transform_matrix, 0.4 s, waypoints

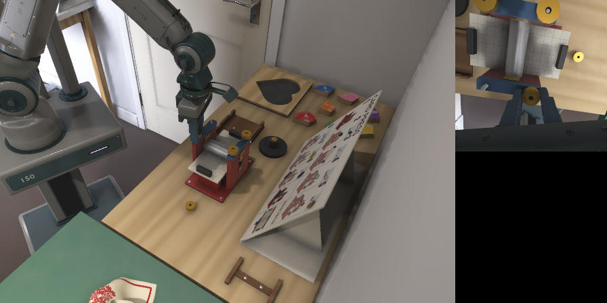R 399 337 159, -1 -1 -100, 62 -78 0, 25. Base. Camera 963 11 753, -56 42 -71, 58 82 3
matrix: 0.785 0.620 -0.005 0.399 0.620 -0.785 -0.010 0.337 -0.010 0.004 -1.000 0.159; gripper: 0.025
base: 0.000 0.000 0.000

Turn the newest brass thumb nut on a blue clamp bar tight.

matrix: 0.785 0.620 0.003 0.399 0.620 -0.785 -0.009 0.337 -0.003 0.009 -1.000 0.163; gripper: 0.040
